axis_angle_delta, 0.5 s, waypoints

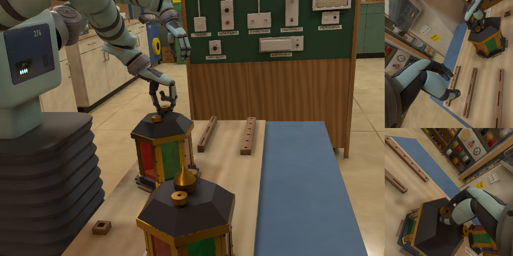R 426 40 202, 0 -1 -100, 100 0 0, 11, tips 11 23 105, 14 55 106, 5 38 58. L 405 312 289, 0 0 -100, -79 61 0, 34, tips 13 -16 104, 20 -62 105, 6 -62 105. Base. Camera 720 -859 491, -23 91 -35, 97 21 -8

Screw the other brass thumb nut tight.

right position: 0.0 0.0 0.0; gripper: 1.8; thumb: -0.3 -0.4 0.0; index: 0.4 0.4 0.0; middle: 0.0 0.0 -0.1
left position: 0.0 0.0 0.0; thumb: 0.0 0.0 0.0; index: 0.0 0.0 0.0
base: 0.0 0.0 0.0
